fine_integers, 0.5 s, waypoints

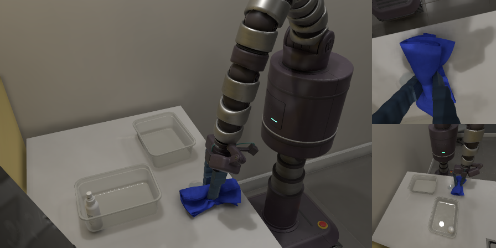R 494 234 33, 17 -1 -99, 4 100 0, 22. Camera 836 926 835, -29 -77 -57, -93 36 -2
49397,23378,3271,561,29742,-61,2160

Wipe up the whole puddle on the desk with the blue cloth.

49307,19592,3081,531,29741,-86,0
